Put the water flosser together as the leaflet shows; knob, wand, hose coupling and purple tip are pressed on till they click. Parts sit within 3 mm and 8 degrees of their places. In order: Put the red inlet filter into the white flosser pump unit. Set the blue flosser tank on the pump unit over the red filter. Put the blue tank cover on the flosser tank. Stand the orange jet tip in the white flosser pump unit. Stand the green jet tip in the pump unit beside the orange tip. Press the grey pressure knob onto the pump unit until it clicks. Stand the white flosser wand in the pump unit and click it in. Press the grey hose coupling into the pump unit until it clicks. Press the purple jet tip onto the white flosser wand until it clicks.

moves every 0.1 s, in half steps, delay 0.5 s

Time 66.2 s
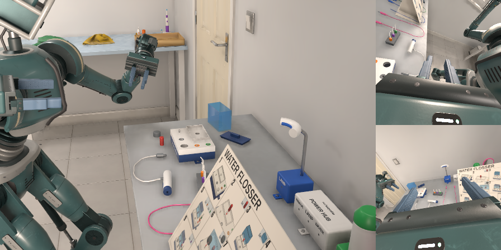C524 R430573460591513540540504409110e368640438 L456609581492548413404474495031e427641661

L514546538523470501500
L515550532524470503500
L516552524524468505500
L515554519524468505500
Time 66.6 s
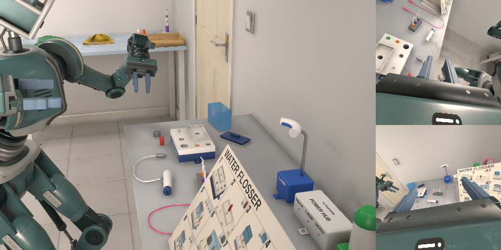C524 R429573460591513540540504409110e368640438 L459617591513562423407481469031e418639671

L514554515522470504500e504496501
L514554510521470506500
L512552508520468508500
L513550506520468510500
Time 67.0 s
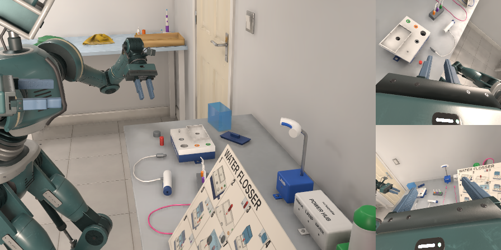C524 R429573460591513540540504409110e368640438 L463627599527574439417487446031e412636677

L513554504519470512500
L515556500517472512500
L513554498512480508500
L511546497507488504500
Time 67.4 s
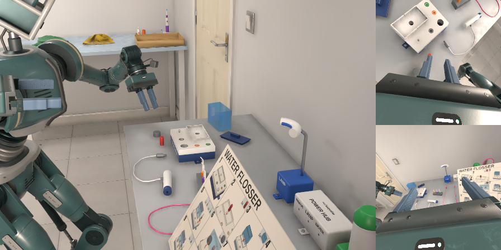C524 R430573460591514540540504408110e368640438 L466639602536584459432493427031e412635677

L505528497
hold
L500500500
hold
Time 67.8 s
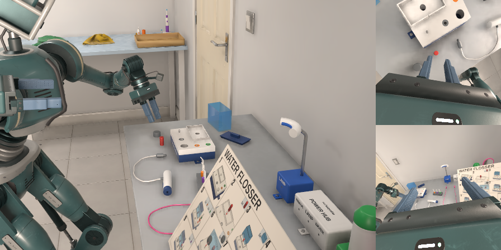C524 R430573460591513540540504408110e368640438 L469651602535591478449499414031e418637673

hold
Le504474516
Le508448530
Le509434534
Le508436530
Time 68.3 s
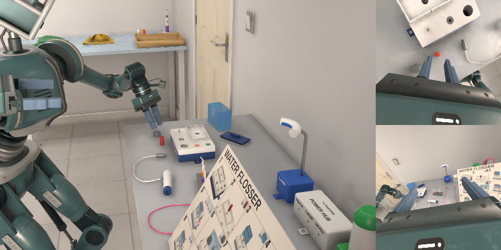C524 R429573460591513540540504408110e368640438 L470655602535592481452500412031e418639671

Le507440525
Le507444519
Le506448516
Le505452512
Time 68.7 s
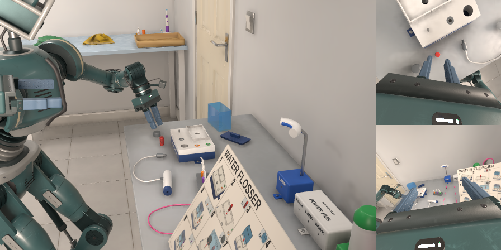C524 R430573460591513540540504408110e368640438 L470655602535592481452500412031e419634674

Le505454510
L500500500e503458509
Le505462506
Le505462504
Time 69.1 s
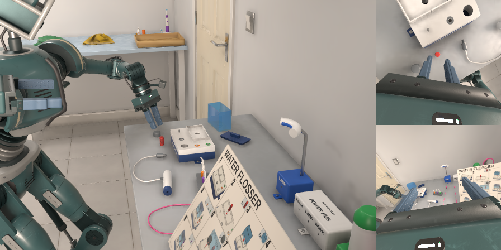C524 R430573460591513540540504408110e368640438 L470655602535592481452500412031e421619680

Le503464505
Le504466501
Le504468501
Le504468501
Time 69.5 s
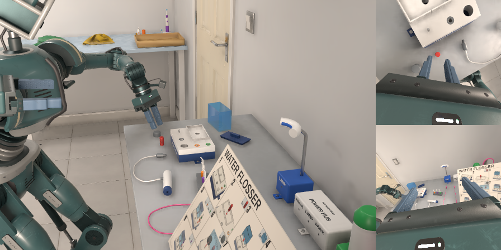C524 R430573460591513540540504408110e368640438 L470655602535592481452500412031e422612681

Le504466501
Re500500500 Le502464499
L500500500e503464497
Le503466497
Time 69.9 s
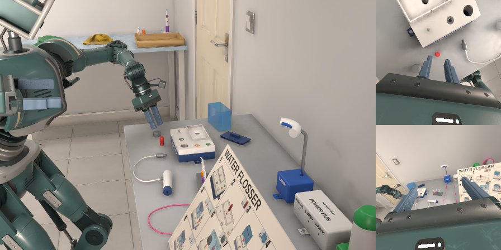C524 R429573460591513540540504408110e368640438 L470655602535592481452500412031e422604682

Le503464497
hold
L499500502
hold
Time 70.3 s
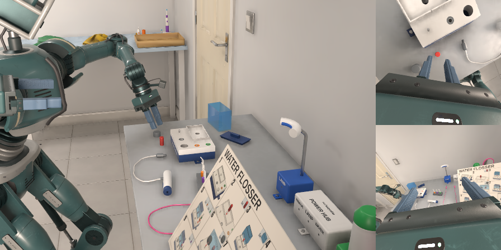C524 R429573460591513540540504408110e368640438 L470655602535592481452500412031e423597682

hold
hold
L506518495
L512536493
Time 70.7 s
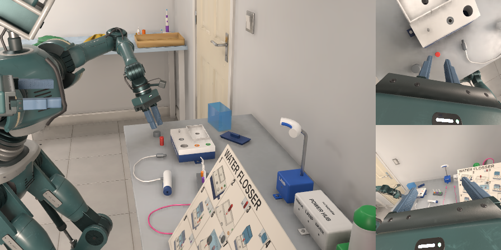C524 R429573460591513540540504409110e368640438 L470655602535592481452500412031e424590681

L517546493
L517544493498500499500
L511536493e516504488
L507526496
L505512497500500500500
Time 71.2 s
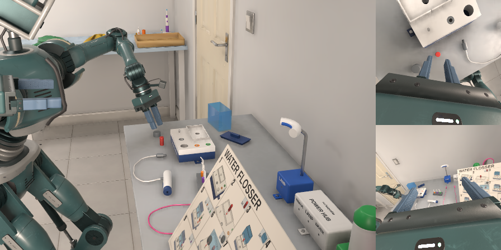C524 R429573460591513540540504408110e368640438 L470657602535592481452500412031e424591681

hold
hold
L500500500500500500496
hold
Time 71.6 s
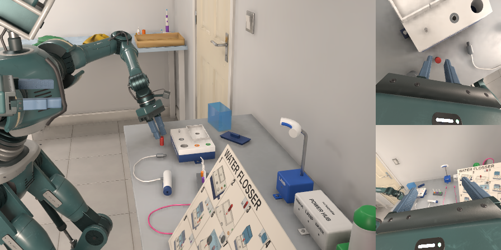C524 R430573460591513540540504408110e368640438 L473666600535592480452499412031e429593678

L500500500500500500496
L500500500500500500496
L500500500500500500496
L500500500500500500496
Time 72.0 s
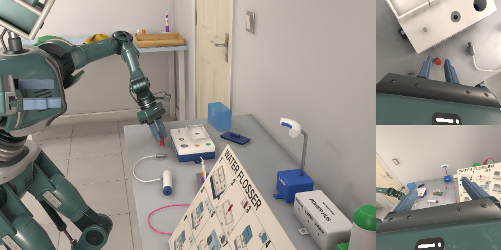C524 R430573460591513540540504408110e368640438 L474667600535592480452499412031e430593677

L500500500500500500496
L500500500500500500496
L500500500500500500496
L500500500500500500496
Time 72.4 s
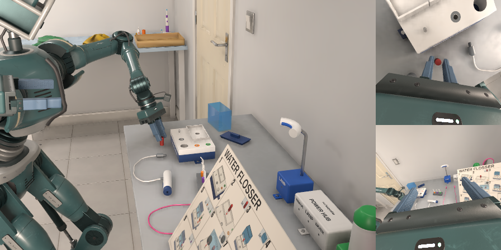C524 R430573460591513540540504408110e368640438 L474667600535592480452499412021e430593677

hold
L500500500500500500496
L500496500
L500478500
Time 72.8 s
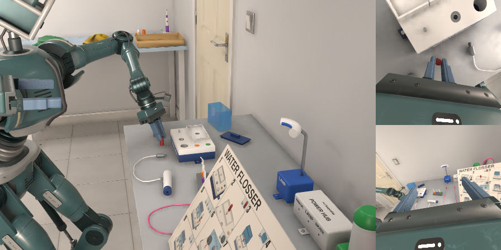C524 R430573460591513540540504408110e368640438 L474667600535592480452499412015e430593677

L498458499500500500505
L498438493
L502428486
L527438485
L560454489
L587474495e533478468
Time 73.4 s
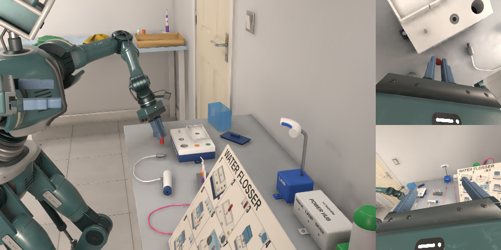C524 R430573460591513540540504408110e368640438 L474664600535592480452499412015e429593677

L602490500
L607502505
L600512509502498501500
L577516507
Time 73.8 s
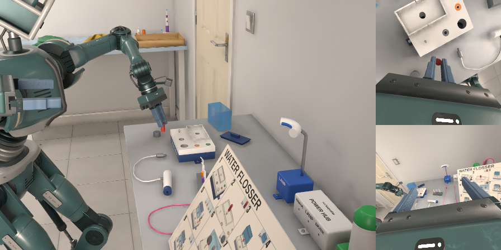C524 R429573460591513540540504408110e368640438 L477651597535592480452499412015e429588677

L551520505501500498500
L524514505
L508506502
hold
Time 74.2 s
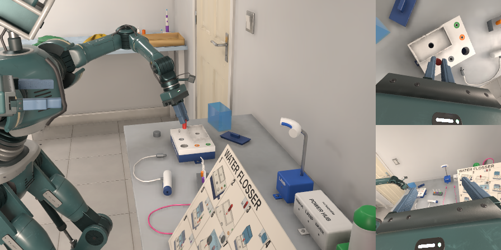C524 R430573460591513540540504408110e368640438 L498649598534592480452499412015e436586670

hold
hold
L498504499
L499508498502500501500
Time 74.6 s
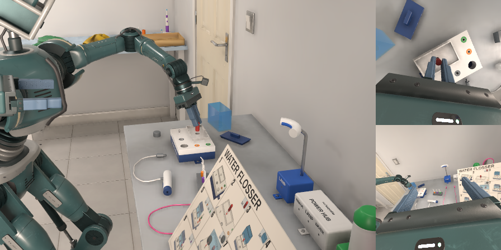C524 R430573460591513540540504408110e368640438 L508652598535592481452500412015e441588665

L499512498
L500512500
L500512500
L500512500
L500512500
L500514500
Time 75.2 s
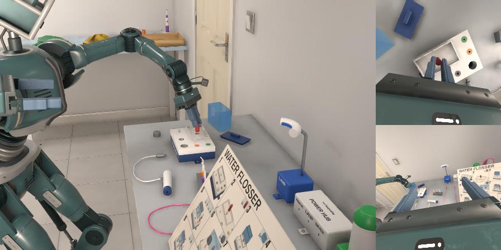C524 R429573460591513540540504408110e368640438 L508653598535592481452500412015e441588665

L500516500
L498518499
L498520499
L498522499
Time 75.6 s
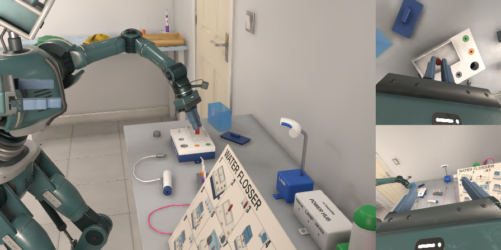C524 R429573460591513540540504408110e368640438 L508655598535592482452500412015e442589665

L500522500e503502497
L500522500e503502497
L498520499e503504497
L498522499e503506497
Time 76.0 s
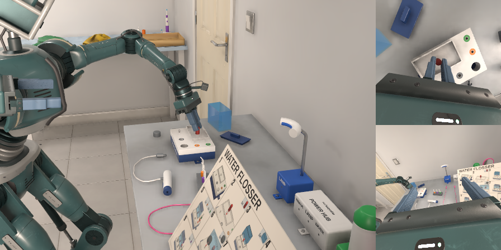C524 R429573460591513540540504409110e368640438 L508657598535592481453501412015e442590665

L498524499
L498530499
L500502500499500502500
hold
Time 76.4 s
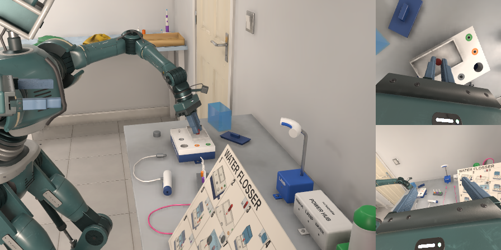C524 R429573460591513540540504409110e368640438 L508659598535592481453500412015e442590664

hold
hold
hold
hold
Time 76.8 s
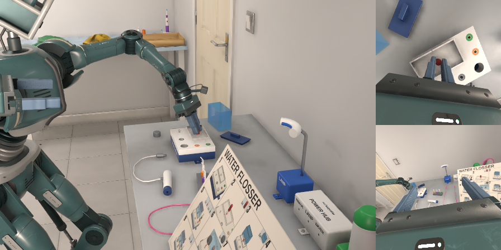C524 R429573460591513540540504409110e368640438 L508660598536591481453501412015e442590664

L498502499501500502511
hold
hold
hold
L498492499
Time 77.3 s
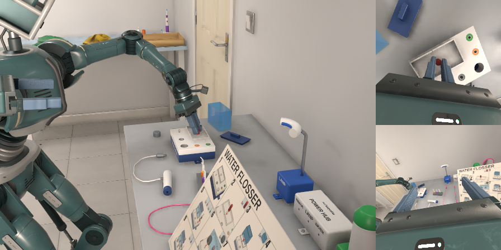C524 R429573460591513540540504408110e368640438 L508660598535592481453500412015e442590664

L493476502
L496460513500502500540
L502458528500506500540
L513460546498514499540
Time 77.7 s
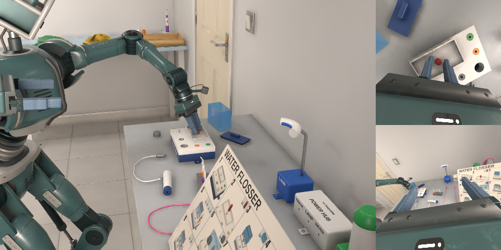C524 R429573460591513540540504408110e368640438 L508660598535592482453500412025e442590664

L525464564499524498534
L532468574499532498500
L535472577499536498500
L537476578498538499500
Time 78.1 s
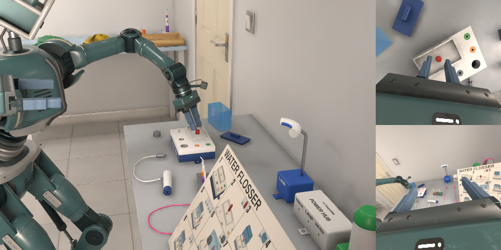C524 R429573460591513540540504409110e368640438 L507654600534592481452500413036e441589666

L536478580498538499500
L539480579499536498500
L539484579499536498500
L540488577499536498500
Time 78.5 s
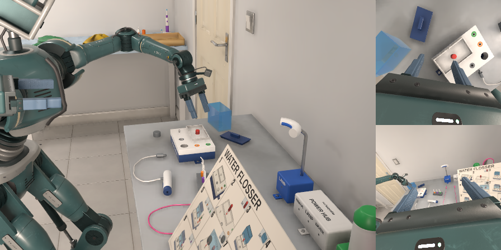C524 R429573460591513540540504409110e368640438 L512647613531591474436500423072e435589672

L540494577498534499500
L535500565498528499500
L526510545501516498500
L519514529501506498500
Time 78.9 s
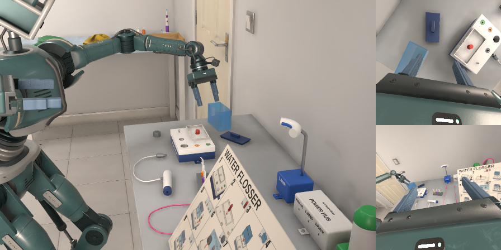C524 R429573460591513540540504409110e368640438 L520642630524591465418500443075e435591673

L511508514
hold
hold
L504520495
